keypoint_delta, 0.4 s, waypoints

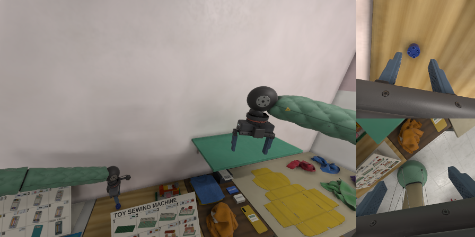R 291 292 411, 0 100 0, 99 0 -17, 110. L -403 779 556, 0 100 0, 30 0 -95, 48. Base. Camera 873, 0 35 94, 100 0 0

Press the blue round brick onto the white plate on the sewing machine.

R501501501 L487541498501500499500500499 B500500500
